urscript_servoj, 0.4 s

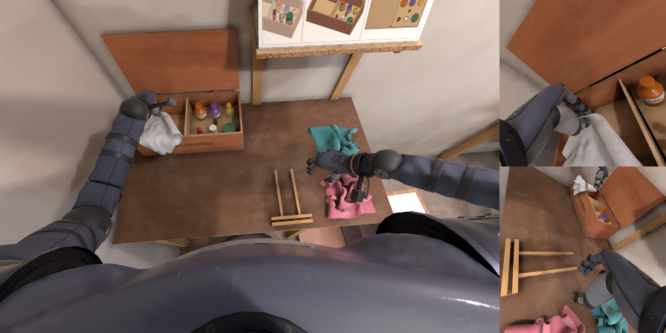R joints 7 75 -54 117 54 -22 -6, 343 -267 133, 1 1 -100, 65 76 1, 40, tips 15 19 124, 23 74 125, 7 74 125, -10 40 66, -21 39 59. L joints 23 22 -21 80 2 -52 35, 653 288 157, 21 4 -98, -95 -21 -21, 0, tips 14 -34 125, 24 -48 125, 6 -50 125, -10 -43 56, -22 -42 51. Torso joints 893. Base. Head -6 66. Camera 110 -6 781, 41 -4 -91, -10 -100 0
servoj([0.1284, 1.3034, -0.9418, 2.0486, 0.9466, -0.3900, -0.0994]) # right
rq_move(148) # right
set_thumb([0.015, 0.019, 0.124]) # right
set_index([0.023, 0.074, 0.125]) # right
set_middle([0.007, 0.074, 0.125]) # right
set_ring([-0.010, 0.040, 0.066]) # right
set_little([-0.021, 0.039, 0.059]) # right
servoj([0.3991, 0.3916, -0.3648, 1.3954, 0.0321, -0.9049, 0.6187]) # left
rq_move(255) # left
set_thumb([0.014, -0.034, 0.125]) # left
set_index([0.024, -0.048, 0.125]) # left
set_middle([0.006, -0.050, 0.125]) # left
set_ring([-0.010, -0.043, 0.056]) # left
set_little([-0.022, -0.042, 0.051]) # left
set_torso([0.893])
set_base([0.000, 0.000, 0.0000])
set_head([-0.1000, 1.1486])

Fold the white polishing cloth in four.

set_index([0.024, 0.074, 0.125]) # right
servoj([0.4726, 0.3670, -0.4223, 1.2332, 0.1084, -0.7574, 0.5238]) # left
set_thumb([0.016, -0.046, 0.121]) # left
set_index([0.022, -0.043, 0.123]) # left
set_middle([0.005, -0.044, 0.122]) # left
set_ring([-0.011, -0.043, 0.056]) # left
set_little([-0.021, -0.041, 0.051]) # left
set_base([0.000, 0.000, -0.0004])
